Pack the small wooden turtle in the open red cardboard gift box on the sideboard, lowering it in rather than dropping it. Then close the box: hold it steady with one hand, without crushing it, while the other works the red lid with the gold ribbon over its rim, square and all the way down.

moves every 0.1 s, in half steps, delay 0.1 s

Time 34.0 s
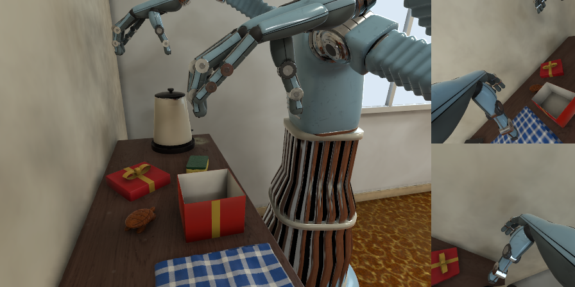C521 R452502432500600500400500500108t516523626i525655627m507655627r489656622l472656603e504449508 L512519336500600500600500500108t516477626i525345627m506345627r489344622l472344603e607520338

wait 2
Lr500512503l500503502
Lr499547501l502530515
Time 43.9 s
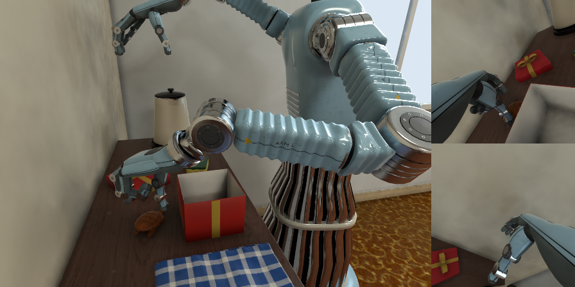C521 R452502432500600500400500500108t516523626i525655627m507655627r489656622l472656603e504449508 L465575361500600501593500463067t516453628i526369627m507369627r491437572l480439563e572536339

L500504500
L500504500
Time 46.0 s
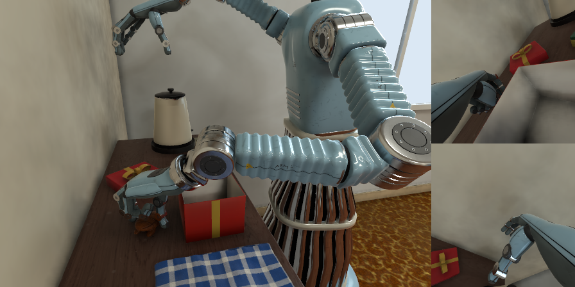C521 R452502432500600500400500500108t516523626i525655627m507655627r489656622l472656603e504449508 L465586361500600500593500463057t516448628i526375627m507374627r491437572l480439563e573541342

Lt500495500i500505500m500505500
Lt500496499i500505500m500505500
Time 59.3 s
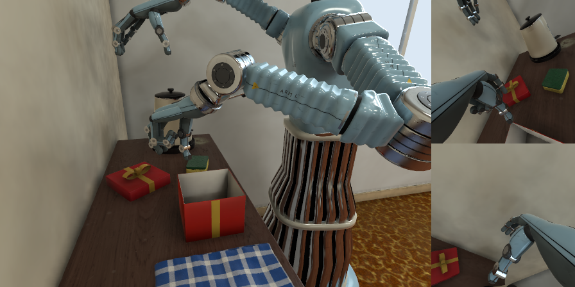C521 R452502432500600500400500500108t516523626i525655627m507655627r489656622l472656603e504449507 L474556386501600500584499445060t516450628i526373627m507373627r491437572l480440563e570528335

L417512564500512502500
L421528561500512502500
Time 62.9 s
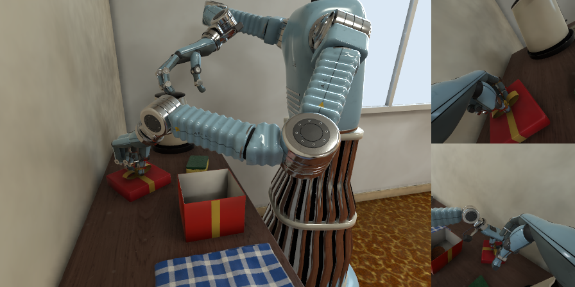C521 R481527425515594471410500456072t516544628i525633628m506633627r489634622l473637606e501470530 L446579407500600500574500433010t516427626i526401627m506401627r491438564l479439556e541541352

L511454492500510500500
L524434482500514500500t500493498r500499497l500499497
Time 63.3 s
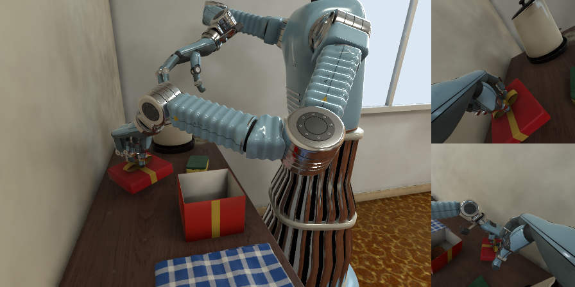C521 R481527425515594471410500456072t516544628i525633628m506633627r489634622l473637606e501470530 L450568404499600500569501427010t516427626i526401627m507401627r491437560l478439552e542535346

L563434452498524500500r499499498l500499499
L573448446500524500500
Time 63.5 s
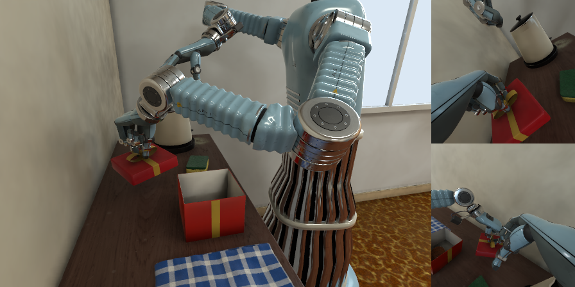C521 R481527425515594471410500456072t516544628i525633628m506633627r489634622l473637606e501470530 L456560399498600499562500422010t516427626i526401627m507401627r491437559l478438551e546530342

R500500498500498500500 L578460441500522498500
R498510488498494498500 L581476437500524498500r499498499
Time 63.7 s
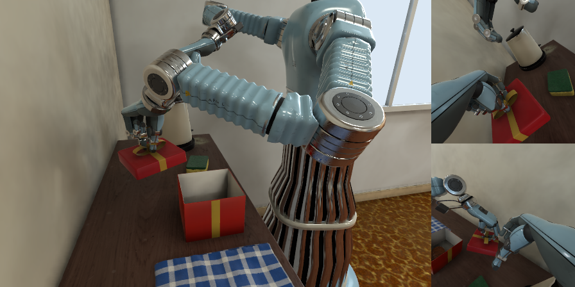C521 R481527425515594471410500456072t516544628i525633628m506633627r489634622l473637606e501470530 L462556395498600499557501418010t516427626i526401627m507401627r490437558l478438551e550528339

R494522475493488495500 L583488436500524498500
R488536461490480489500 L585498436500524498500
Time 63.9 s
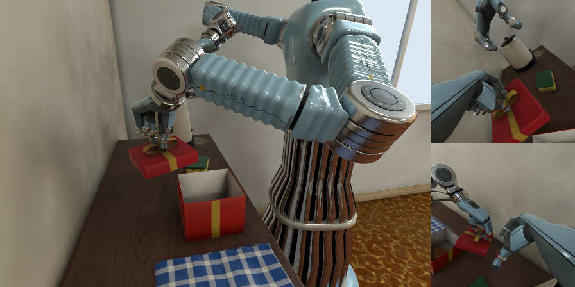C521 R481527423516594470411500454072t516544628i525633628m506633627r489634622l473637606e500471530 L471553388498600499550500413010t516427626i526401627m507401627r490436558l478437551e556525336

R486546450488476488500e485538484 L585504436500524498500
R485550444484474486500 L581506439500522498500
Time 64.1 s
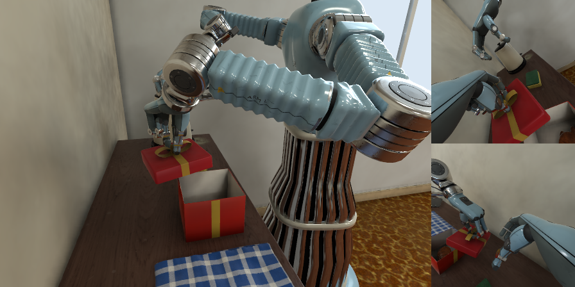C521 R480531419522592469415502447072t516544628i525633628m506633627r489634622l473637606e499475529 L480553381497600499542500409010t516427626i526401627m507401627r490435557l478437551e564524334

R485552442484472486500 L574506444500520498500
R485554442484472486500 L558504456500516498500
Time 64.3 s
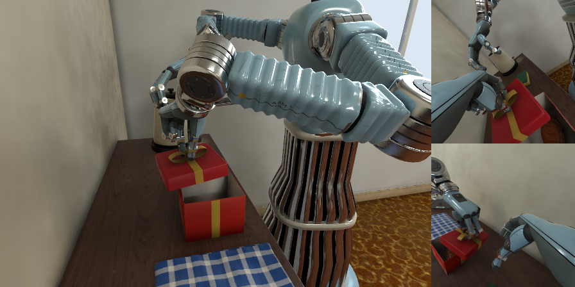C521 R479537413530589466421503439072t516544628i525633628m506633627r489634622l473637606e497479526 L488553374497600500535501406010t516427626i526401627m507401627r490435557l478437551e570524333

R487554441484472486500 L540504469498510498500
R490546449486476486500 L520502485
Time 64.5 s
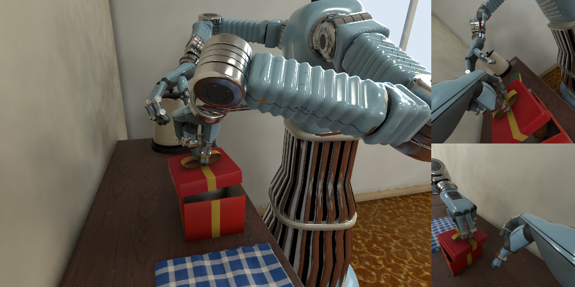C521 R478542406538585465428504430072t516544628i525633628m506633627r489634622l473637606e495483521 L495553369497600500529501404010t516427626i526401627m507401627r490435557l478437551e575523333

R490536459486482490500e497428393 L507500495500502498500
R484530464487486494500e506438382
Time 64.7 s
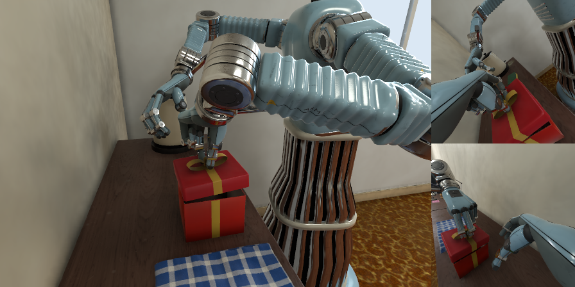C521 R477549399548580464437503422072t516544628i525633628m506633627r489634622l473637606e494474506 L497554367497600499527500404010t516427626i526401627m507401627r490435557l478437551e576523333

R484538462489484494500e504490394 Le498504502
R491550457491484491500e501536415
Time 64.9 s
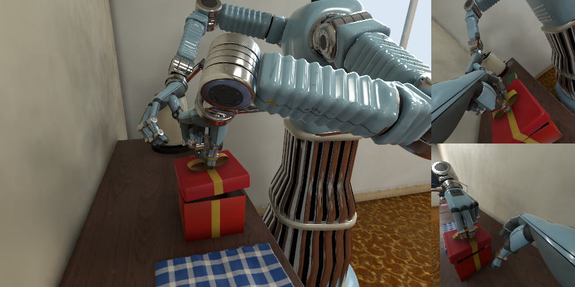C521 R476551396551578464441501419072t516544628i525633628m506633627r489634622l473637606e494471499 L497554367497600499526500404010t516427626i526401627m507401627r490435557l478437551e576523333

R501562455495490495500
R505564453
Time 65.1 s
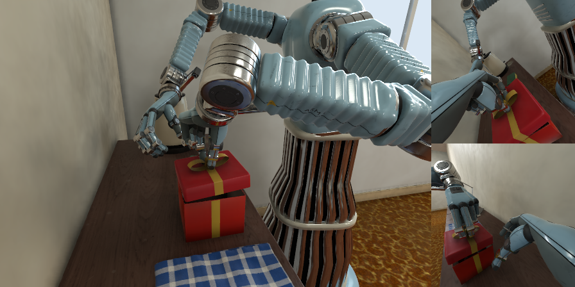C521 R475558391557574465447500415072t516544628i525633628m506633627r489634622l473637606e494478486 L497554367497600499526500404010t516427626i526401627m507401627r490435557l478437551e576524333

R509568456e499578470
R512570460500502500500e502580475
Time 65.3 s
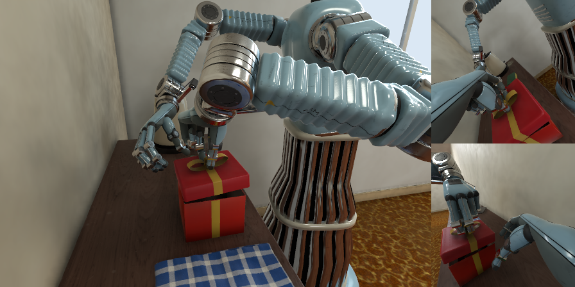C521 R476564387558574466448500414072t516544628i525633628m506633627r489634622l473637606e494482483 L497554367497600499526500404010t516427626i526401627m507401627r490435557l478437551e576523333

R511566466
R511556470
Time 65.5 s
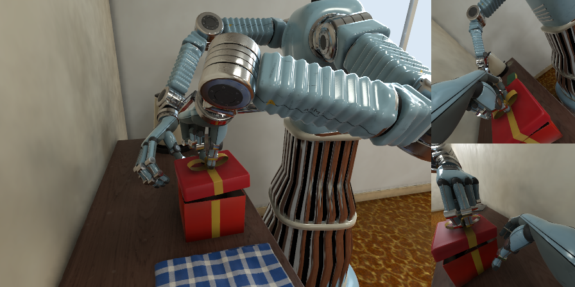C521 R477571382558574466449500414072t516544628i525633628m506633627r489634622l473637606e495491480 L497554367497600499527500404010t516427626i526401627m507401627r490435557l478437551e576523333

R511538478
R514522484 L500500502
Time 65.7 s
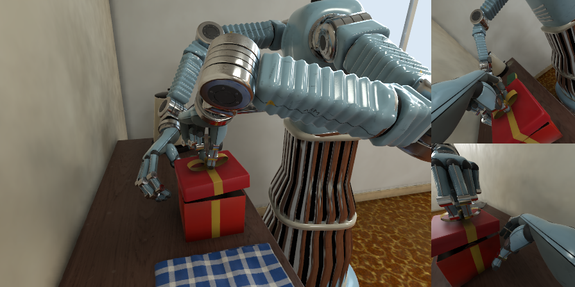C521 R478578379558574465448500414072t516544628i525633628m506633627r489634622l473637606e496497477 L497554367497600499527500404010t516427626i526401627m507401627r490435557l478437551e576524333

R514514488
R518510487
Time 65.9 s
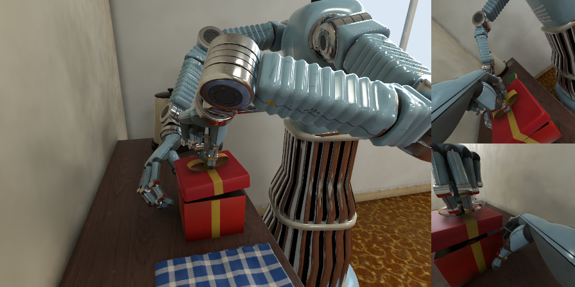C521 R480581376557574465448500415072t516544628i525633628m506633627r489634622l473637606e497501475 L497554367497600499526500404010t516427626i526401627m507401627r490435557l478437551e576524333

R520506487
R519504489
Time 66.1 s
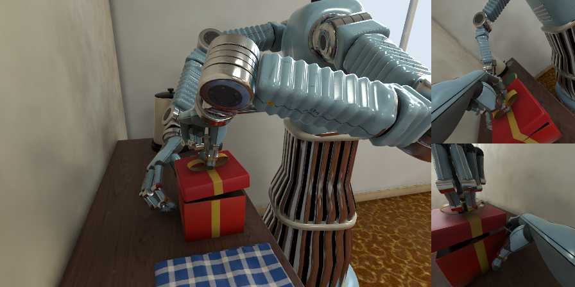C521 R481582375557574465448500415072t516544628i525633628m506633627r489634622l473637606e497501475 L497554367497600499526500404010t516427626i526401627m507401627r490435557l478437551e576524333

R511502494
hold
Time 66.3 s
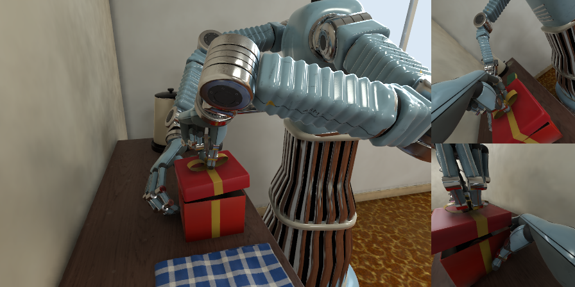C521 R483582374557574465448500415072t516544628i525633628m506633627r489634622l473637606e497502475 L497554367497600499526500404010t516427626i526401627m507401627r490435557l478437551e576524333

hold
hold
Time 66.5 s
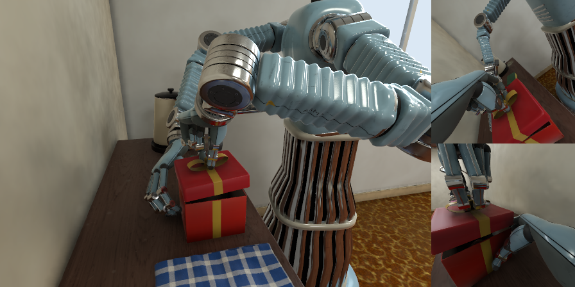C521 R484582374557574465448500415072t516544628i525633628m506633627r489634622l473637606e497503475 L497554367497600499527500404010t516427626i526401627m507401627r490435557l478437551e576524333

L502502500499502504500
L506506501496506513500
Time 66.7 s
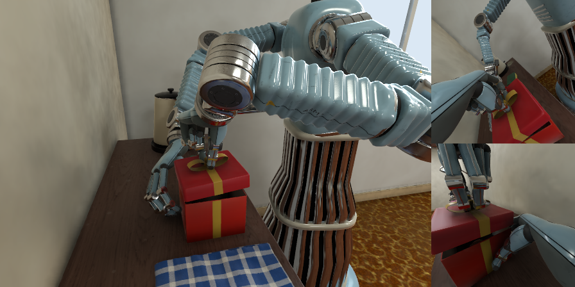C521 R484582374557574465448500415072t516544628i525633628m506633627r489634622l473637606e497503475 L497554367497600499526500404010t516427626i526401627m507401627r490435557l478437551e576524333

L506510501496508515500
L504510501
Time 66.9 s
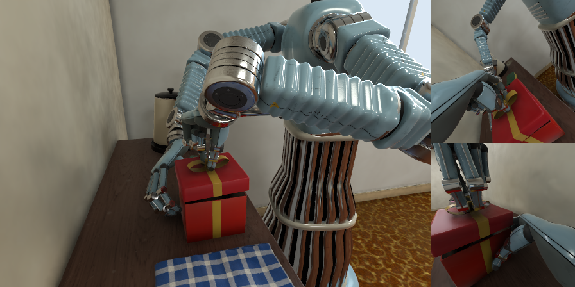C521 R484582374557574465448500415072t516544628i525633628m506633627r489634622l473637606e497503475 L498555367490600498523500403010t516427626i526401627m507401627r490435557l478437551e578525334

L502510502
L500510502
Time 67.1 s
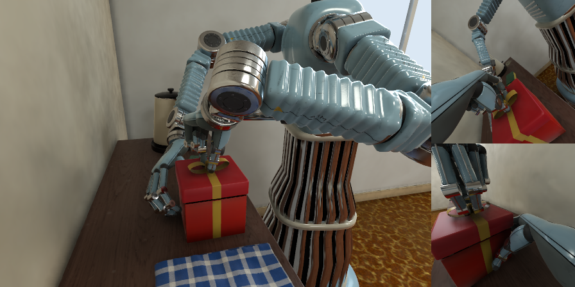C521 R484582374557574465448500415072t516544628i525633628m506633627r489634622l473637606e497503475 L498556367490599498523500403010t516427626i526401627m507401627r490435557l478437551e578526334

R502498500 L500510500
L500510500
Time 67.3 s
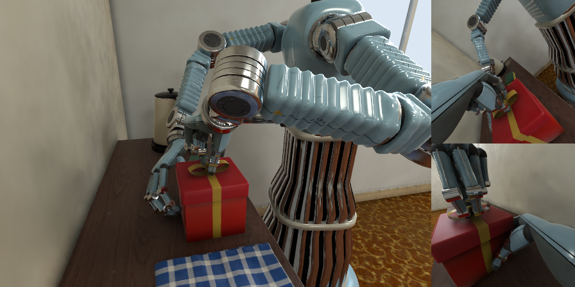C521 R484582374557574465448500415072t516544628i525633628m506633627r489634622l473637606e497503475 L498557367490599498523500403010t516427626i526401627m507401627r490435557l478437551e578526334

R502500500 L502510500
R502500500 L502510500
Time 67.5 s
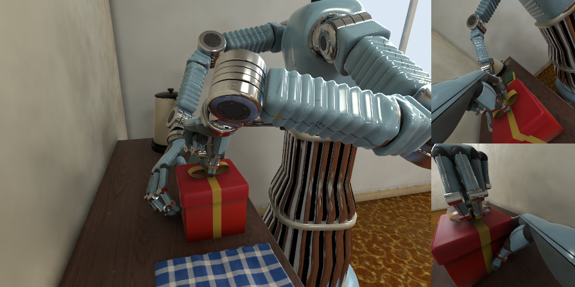C521 R484582374557574465448500415072t516544628i525633628m506633627r489634622l473637606e497503475 L498558367490599498523500403010t516427626i526401627m507401627r490435557l478437551e578527334

L500510502
R502500500 L500512502
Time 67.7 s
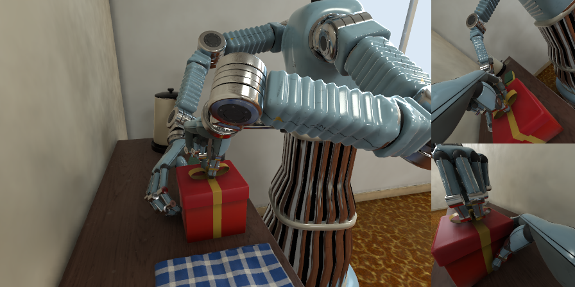C521 R484582373557574465448500415072t516544628i525633628m506633627r489634622l473637606e497503475 L498560367490599498523500403010t516427626i526401627m507401627r490435557l478437551e578528335

R502500500 L500512500
L500512500
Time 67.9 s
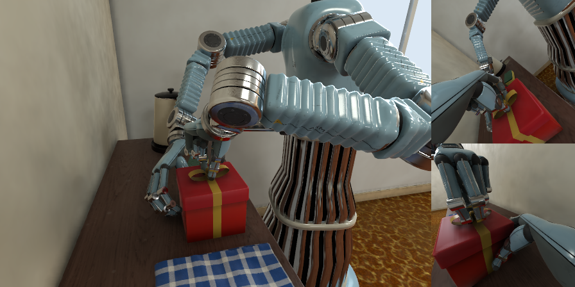C521 R484582373557574465448500415072t516544628i525633628m506633627r489634622l473637606e497503475 L498560367490599498523500403010t516427626i526401627m507401627r490435557l478437551e579528335

R502500498 L500512502
Rt500501500 L500512502
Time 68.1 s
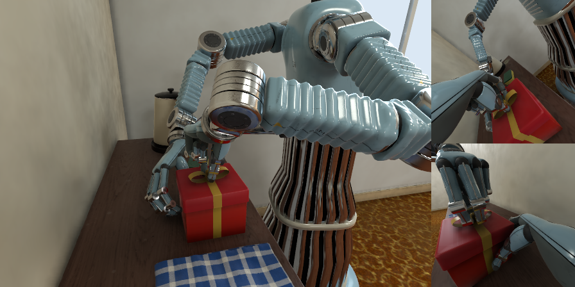C521 R484582373557574465448500415072t516544628i525633628m506633627r489634622l473637606e497503475 L498562367490599498522500403010t516427626i526401627m507401627r490435557l478437551e579528335

R502498500 L500510500500500502500
L500510500
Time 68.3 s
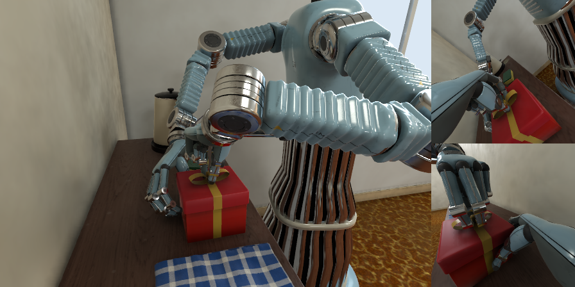C521 R485582373557574465448500415072t516544628i525633628m506633627r489634622l473637606e497503475 L498563367490599498522500403010t516427626i526401627m507401627r490435557l478437551e579529335

R502500500 L500510500
L498510500
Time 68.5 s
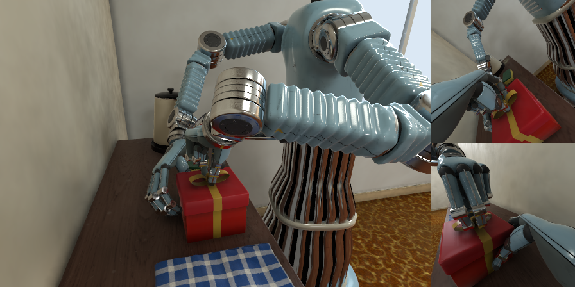C521 R485582373557574465448500415072t516545628i525634628m506633627r489634622l473637606e497503475 L498564367489599498522500403009t516427626i526401627m507401627r490435557l478437551e579530336

Ri500499500 L498512500
L498512500
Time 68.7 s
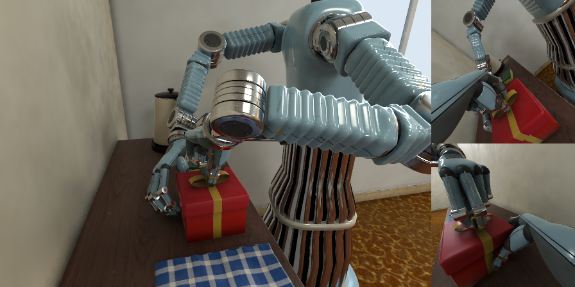C521 R485582373557574465448500415072t515545628i525634628m506633627r489634622l473637606e497503475 L498564367489599498522500403009t516427626i526402627m507401627r490435557l478437551e579530336

Rt501500499 L498512500
L500512500
hold
Ri501499500
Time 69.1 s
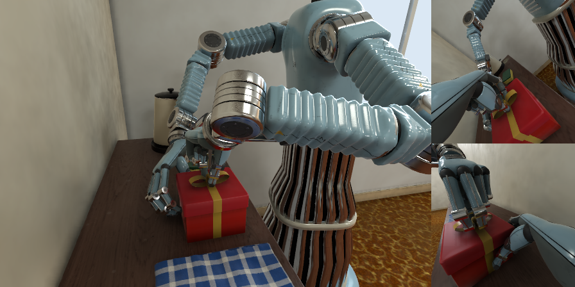C521 R485582374557574465448500415071t516546628i525634627m506633627r489634622l473637606e497503475 L498564367489599498522500403009t516427626i526402627m507401627r490435557l478437551e579530336

hold
Rt501495499i501501500m500503500r500503500l500503500 Lt501494498i499503500m500504500
Rt501484499i500512499m500514500r500512500l499517497 L500506500t500497499i500501500m500502500
Rt501478499i500514499l500513500 L500498502t500501500i500499500m500499500
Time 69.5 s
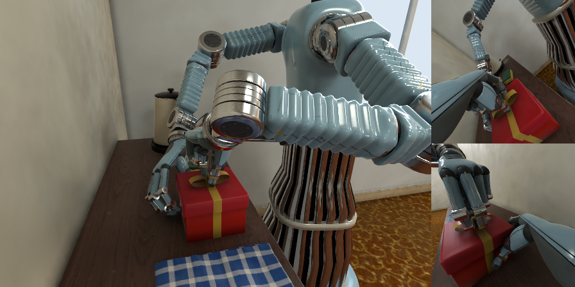C521 R485582374557574465448500415072t516546628i525634627m506634627r489635622l472638606e497503475 L498564367489599498522500403009t516427626i526402627m507401627r490435557l478437551e579530336

R492498503t501482497i500512500r500509500l500508499 L500496502t500503500i500497500m500497500
R482496513t500496498i500503500l501499502 Lt500504502i500495500m500495500
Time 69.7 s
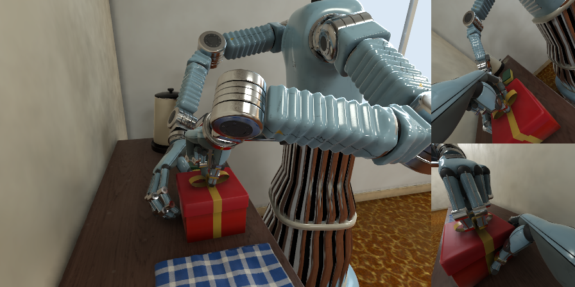C521 R485582373557574465448500415101t517529627i525647627m506646627r489646623l472652605e497503475 L498564367489599498522500403012t516428627i526401627m507400627r490435557l478437551e579530336

R469496521t499503500 L500484500t500512501i500484500m500485500r500501505l501502503
R459494525t499505501 L500466500t500515501i500477500m500479500l501501504
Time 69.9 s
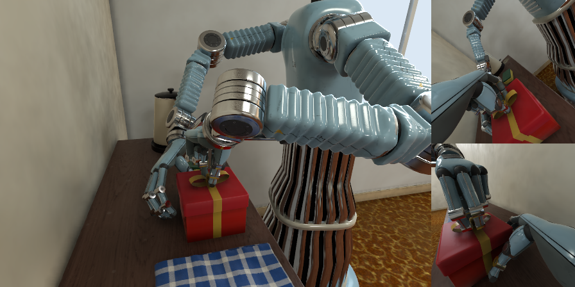C521 R482582375557574465448500415105t517526626i525648627m506647627r489648623l472651606e497502475 L498563367489599498523500403019t516432628i526397627m507396627r490435558l478438551e579529335

R456488527e497494507 L506446499t500509500i500483500r500501509l502501507
R454480528e496490515 L516432498t499510500r501500505l501500505
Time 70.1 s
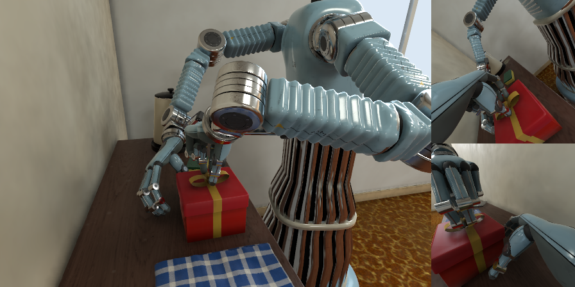C521 R477581378557574465448500415100t516531627i525648627m506647627r489648623l472651606e497501476 L498559367489599498523500403044t516441628i526381627m507381627r490436562l478439555e579527334

R461472524t500500499e493488517 L525432492t500505500r501499505
R473468518 L534442487t500504498r500500503l501500502
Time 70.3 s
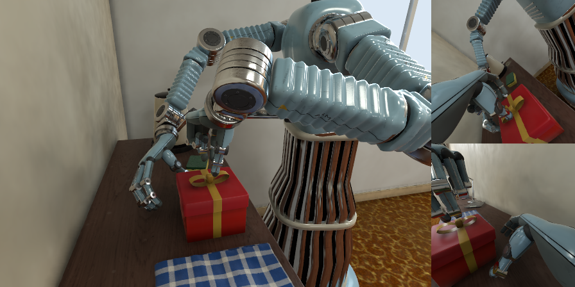C521 R473579381557574465448500415100t516530626i525647627m506647627r489648623l472651606e496500477 L500551367489599498523500403054t515448630i526377627m507377627r491436566l479439558e581524333

R481472511 L533456489t501496498r499500503l501500502
R487480508 L525470492r499500502l501500502
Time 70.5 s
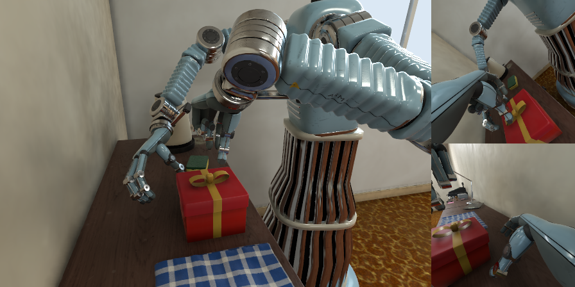C521 R470576382557574465448500415100t516531626i525647627m506647627r489648623l472651606e496498478 L503546365489599497523500403056t516449628i526377627m507377627r491436568l479439559e582523333

R495490505 L514486496r500500502l501500502
R498496502 L504496499
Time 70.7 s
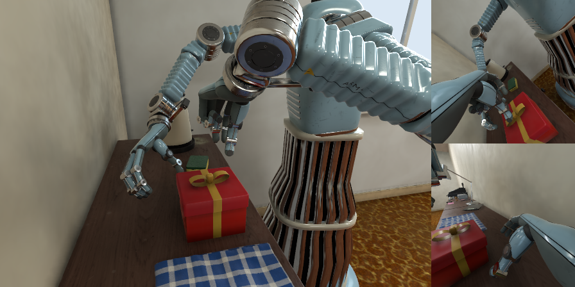C521 R469574383557574465448500415100t516531626i525647627m506647627r489648623l472651606e495496479 L506542364489599498523500403051t516445628i526377627m507377627r490436570l479439561e584521333

Lr500501502l501500501
Lt500501500l501500501
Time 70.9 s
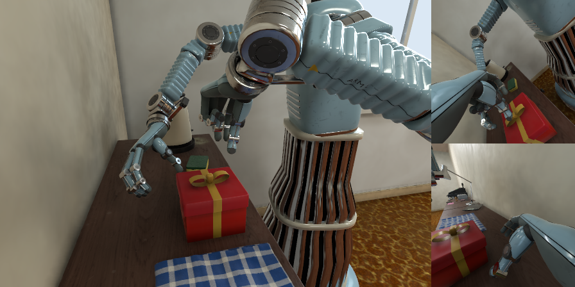C521 R469574383557574465448500415100t516531626i525647627m506647627r489648623l472651606e495496479 L506542364489599498523500403051t516444628i526377627m507377627r491436571l479439562e584522333

hold
hold
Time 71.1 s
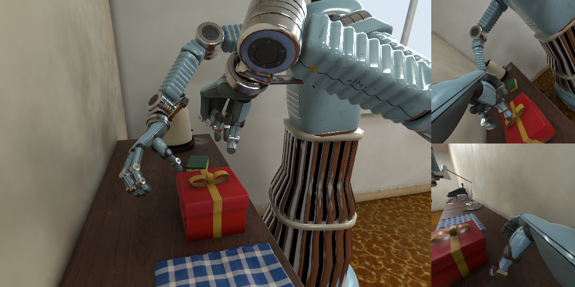C521 R469574383557574465448500415100t516531626i525647627m506647627r489648623l472651606e495496479 L506542364489599498522500403051t516444628i526377627m507377627r491437572l479439563e584521333

hold
hold
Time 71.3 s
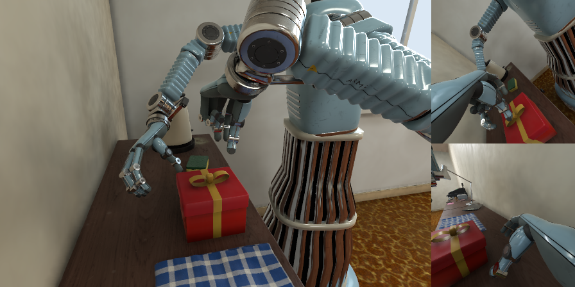C521 R469574383557574465448500415100t516531626i525647627m506647627r489648623l472651606e495496479 L506542364489599498522500403051t516445628i526377627m507377627r490437572l479439563e584521333

hold
hold
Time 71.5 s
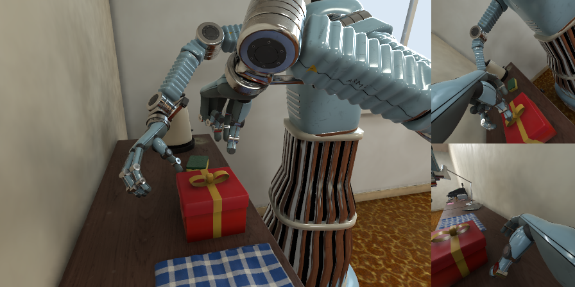C521 R469574383557574465448500415100t516531626i525647627m506647627r489648623l472651606e495496479 L506542364489599498522500403051t516445628i526377627m507377627r490437572l479439563e584521333

hold
hold
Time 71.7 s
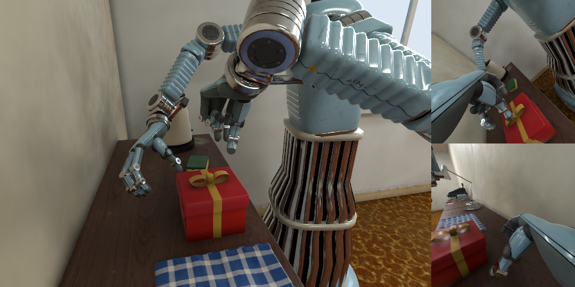C521 R469574383557574465448500415100t516531626i525647627m506647627r489648623l472651606e495496479 L506542364489599498522500403051t516445628i526377627m507377627r490437572l479439563e584521333

done
